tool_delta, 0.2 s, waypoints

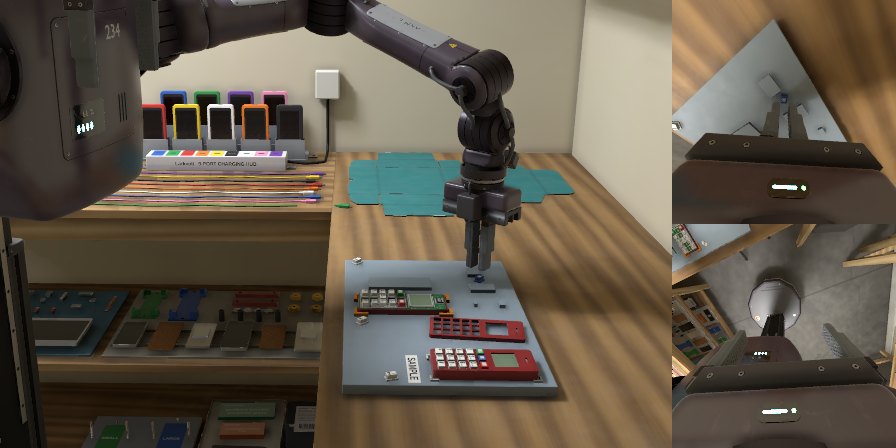R -222 129 889, 0 100 0, -29 0 -96, 110. L 221 477 1242, 0 100 0, 74 0 -67, 12. Base. Camera 530, 0 32 95, 100 0 0

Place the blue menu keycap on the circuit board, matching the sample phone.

R500500500 L500499515501500499500 B500500500
